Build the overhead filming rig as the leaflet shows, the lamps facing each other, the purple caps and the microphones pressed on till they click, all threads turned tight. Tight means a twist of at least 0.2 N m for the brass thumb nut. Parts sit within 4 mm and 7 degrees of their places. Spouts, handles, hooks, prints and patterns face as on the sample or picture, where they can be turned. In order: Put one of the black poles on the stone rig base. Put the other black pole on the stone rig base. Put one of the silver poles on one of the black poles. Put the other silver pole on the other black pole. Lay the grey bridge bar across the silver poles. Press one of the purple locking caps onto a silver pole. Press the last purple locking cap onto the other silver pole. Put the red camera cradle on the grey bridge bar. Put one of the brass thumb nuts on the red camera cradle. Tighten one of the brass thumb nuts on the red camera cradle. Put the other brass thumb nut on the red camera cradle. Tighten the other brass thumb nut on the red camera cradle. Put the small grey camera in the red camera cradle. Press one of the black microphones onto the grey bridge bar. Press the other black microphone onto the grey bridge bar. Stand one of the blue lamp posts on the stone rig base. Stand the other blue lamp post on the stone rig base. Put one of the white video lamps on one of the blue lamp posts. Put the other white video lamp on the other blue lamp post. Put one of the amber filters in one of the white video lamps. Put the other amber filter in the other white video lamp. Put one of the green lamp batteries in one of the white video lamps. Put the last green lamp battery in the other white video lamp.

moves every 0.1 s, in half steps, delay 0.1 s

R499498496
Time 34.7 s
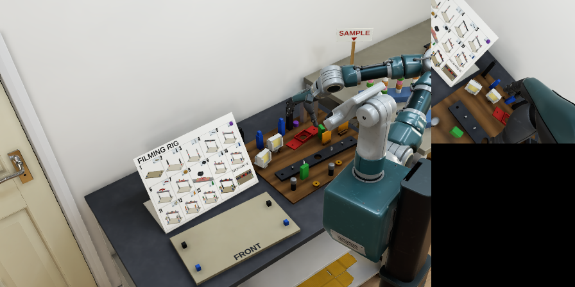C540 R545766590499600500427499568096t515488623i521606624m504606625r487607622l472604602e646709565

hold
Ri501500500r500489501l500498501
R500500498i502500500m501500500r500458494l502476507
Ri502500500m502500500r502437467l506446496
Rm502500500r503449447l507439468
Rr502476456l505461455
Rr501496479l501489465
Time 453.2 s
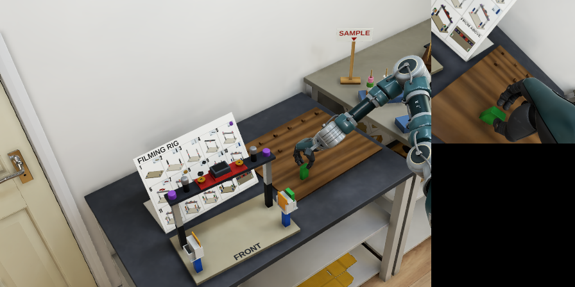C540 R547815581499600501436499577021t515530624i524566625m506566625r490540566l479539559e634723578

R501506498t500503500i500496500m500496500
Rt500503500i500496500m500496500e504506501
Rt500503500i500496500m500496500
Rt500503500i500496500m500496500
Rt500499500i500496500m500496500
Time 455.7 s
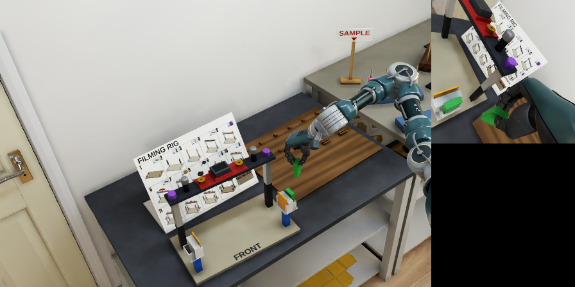C540 R534774542498600501412498547010t515534624i523559625m506560625r490543556l478541551e625730580

R433446419500470500500
R424454422500470500500e352596465
R418462423500470500500e363574450
R411470427500470502500
R406480434500470500500
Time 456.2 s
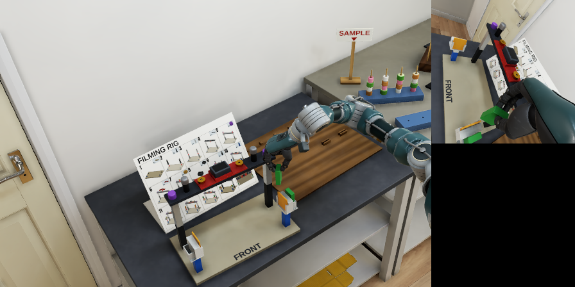C540 R515762522498600500403498523010t515534624i523559625m506560625r490543556l478541551e589753574

R402486441500472500500
R399492446500472502500
R399496446499472502500
R399500446499472502500
R399504446499474502500
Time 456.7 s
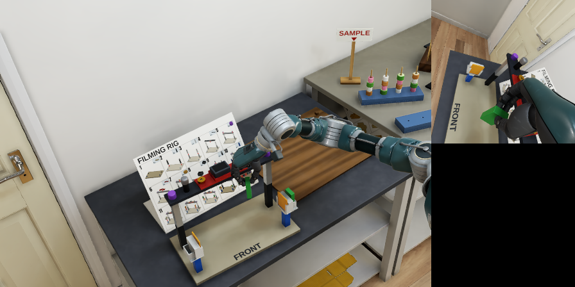C540 R490759508499600499400499497010t515534624i523559625m506560625r490543556l478541551e565759557

R398508444500474502500
R400512444501472504500
R400516444501472504500
R404524443499472502500
R406530442499474502500
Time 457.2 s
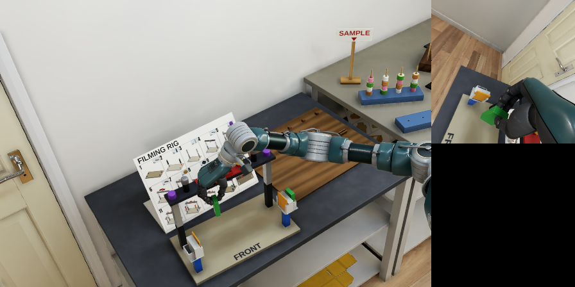C540 R464762494499600500404499473010t515534624i523559625m506560625r490543556l478541551e550757538

R408536442499474502500
R413538445499476504500
R432536457499482502500
R454534470500488502500
R478532487
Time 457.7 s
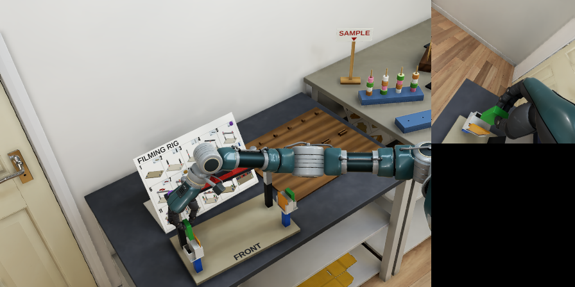C540 R443771480500600499411499454010t515534624i523559625m506560625r490543556l478541551e540750514

R495530497
R503520503
R502506501499500502500
hold
hold
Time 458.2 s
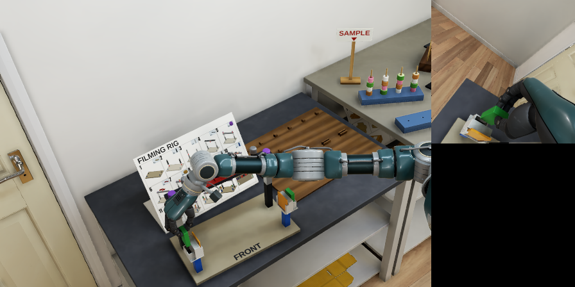C540 R441776480498600499412498453010t515534624i523559625m506560625r490543556l478541551e539750510

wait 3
R508498498
hold
hold
R504498499
hold
hold
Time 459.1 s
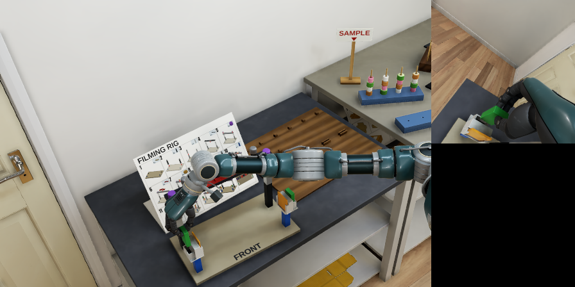C540 R441776480498600499412498453010t515534624i523559625m506560625r490543556l478541551e540751510

R506500499
R506506499500500502500
R508510498
R506512499500500502500
R504510499
R504510499
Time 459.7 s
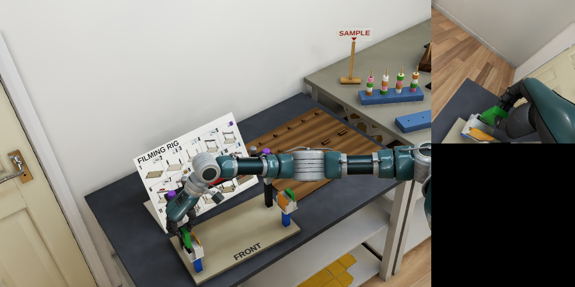C540 R441778480497600499412497453010t515534624i523559625m506560625r490543556l478541551e540753512

R506510499
R506510501
R506510501
R506510499
R505510497
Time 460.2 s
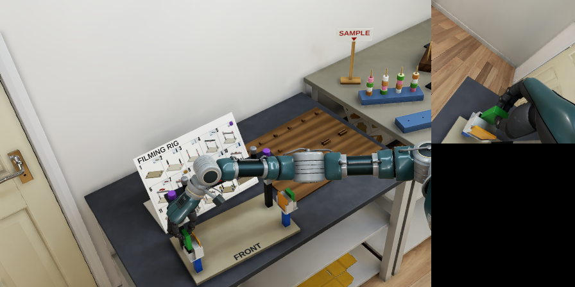C540 R442781480497600499412497453010t515534624i523559625m506560625r490543556l478541551e540755513

R504510499
R504510499
R504512499
R503512497e500498500
R501510498
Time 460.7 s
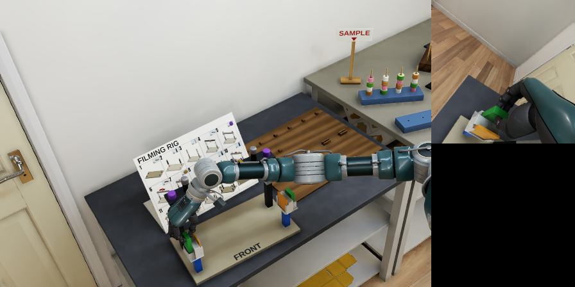C540 R442784480497600499412497453010t514534624i523559625m506560625r490543556l478541551e541757513

R502508500500502500500
R501510498
R501510498500502500500
R501510498500502500500
R503510497
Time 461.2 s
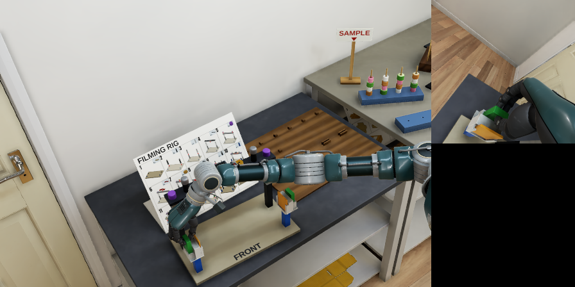C540 R441788480497600499411497454010t514534624i523559625m506560625r490543556l478541551e541757513

R503510497502502500500
R503510497
R504510499500500500500
R504510499
hold
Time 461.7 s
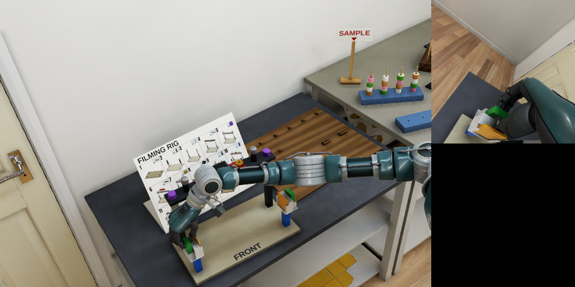C540 R441791480498600500411498455010t514534624i523559625m506560625r490543556l478541551e541759513

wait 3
Rt501511497i499494498m500494497
Rt500504499i500498499m500498499
R504498499t500499500i500501500m500501500
R504494499t500499500
R504480499t500498500i500502500m500502500
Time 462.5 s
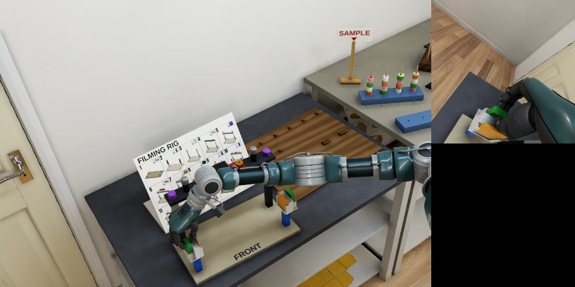C540 R441791480498600499411498454012t514533624i523560625m506560625r490543556l478541551e541759513

R508462500500502500500t500498500i500502500m500502500
R526442504500506500500i500502500m500502500
R548434511500510500500t500498500i500503500m500503500r500499504l500500502
R572434518500514500500t501492500i500508500m500508500l500499503
R587438518500516500500t501489500i500511500m500511500r500498507l501498506
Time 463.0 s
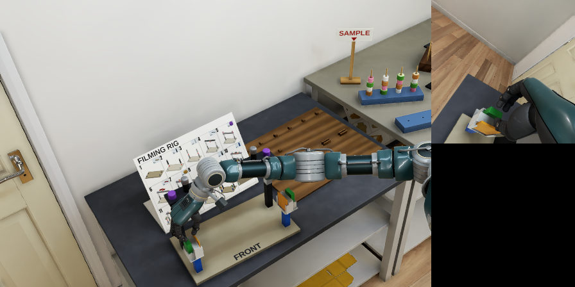C540 R445781481498600499409498458018t514531624i523563625m506563625r490543557l478541551e542758519

R598446516500518498500l500499504
R601450511500518498500r500501503l500500503
R603454508501518498500r500500502l500500502e530502559
R605454508501518498500r500500502e529494555
R604456506499518496500r500499502l500500502
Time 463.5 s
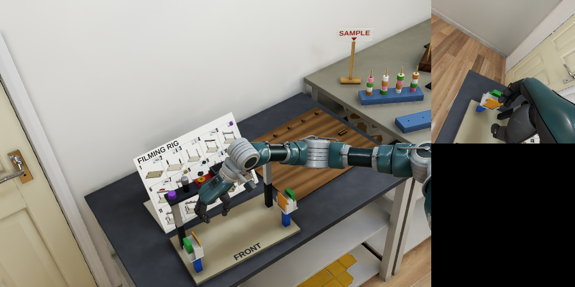C540 R469768485497600500404497472039t515520624i523574625m506574625r490542564l478540557e550761536

R606458506499518496500
R606460506500520498500l501500501
R606460506500522498500e520474534
R602464505501526498500e525452543
R593470503501528496500e524438542
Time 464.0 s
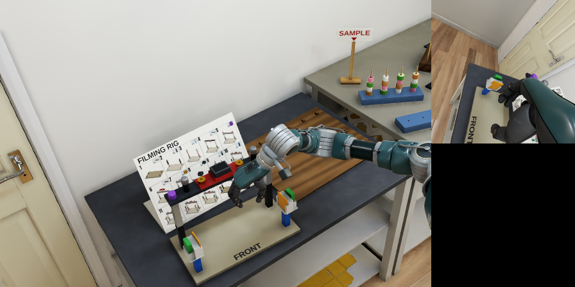C540 R495758488498600499401498489040t515519624i523574625m506574625r490541566l479540559e556759547

R572484501499522496500e522450532
R547496499500514498500e521464526
R522502499500506498500
hold
hold
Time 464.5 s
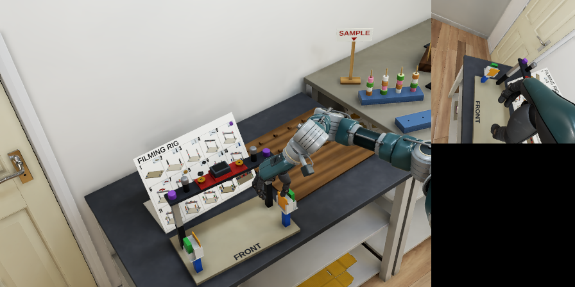C540 R510754489498600500400498505040t515519624i523574625m506574625r490541566l479540559e561748554

hold
hold
R504498499
hold
hold
hold
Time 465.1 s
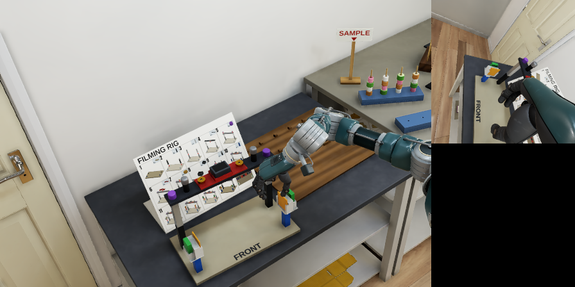C540 R510754489499600499400499505040t515519624i523574625m506574625r490541566l479540559e561748555

hold
hold
hold
hold
hold
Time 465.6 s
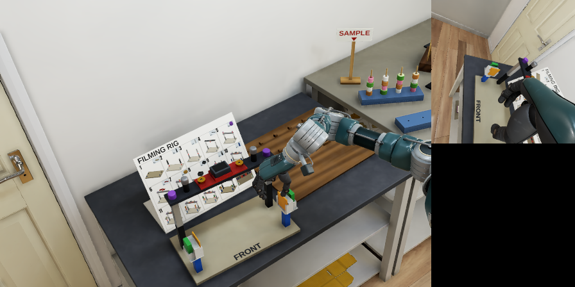C540 R510754489499600499400499505040t515519624i523574625m506574625r490541566l479540559e561748555

hold
hold
hold
hold
hold
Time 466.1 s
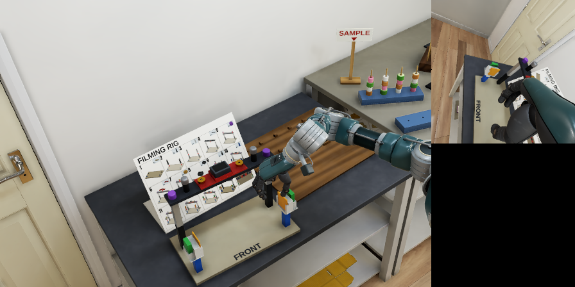C540 R510754489499600499400499505040t515519624i523574625m506574625r490541566l479540559e561748555

done
